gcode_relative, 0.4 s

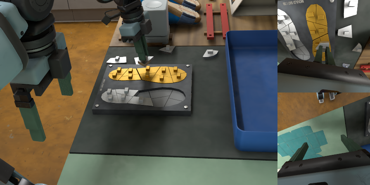R 424 -145 298, 0 0 -100, 0 100 0, 110. L 444 389 83, 17 -3 -98, 21 98 1, 11. Base. Camera 715 -589 695, -23 77 -60, 97 23 -9

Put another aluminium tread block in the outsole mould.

T2 G91 G1 X14.6 Y-66.1 Z-5.4 A-0.3 B-0.1 C-41.1 S0.0
